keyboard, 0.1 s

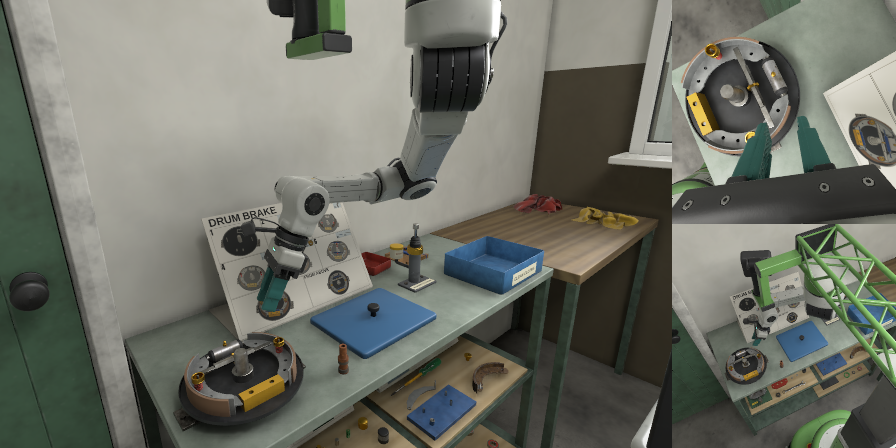R -153 379 714, -39 91 -17, -39 0 92, 33. Base. Camera 1313, -1 29 96, 100 3 0

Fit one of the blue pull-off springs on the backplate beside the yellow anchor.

> d12 r5 w19 e6 z40
